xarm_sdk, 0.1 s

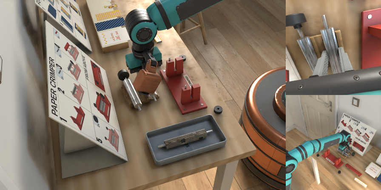R 789 -133 44, 0 0 -100, -100 8 0, 25. Camera 1067 576 765, -24 -65 -72, -91 42 -7
arm.set_servo_cartesian([788.7, -133.2, 44.5, 179.9, -0.1, -94.7])
arm.set_gripper_position(194)

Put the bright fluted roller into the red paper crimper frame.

arm.set_servo_cartesian([788.1, -133.5, 62.2, 179.9, -0.1, -94.7])
arm.set_gripper_position(109)
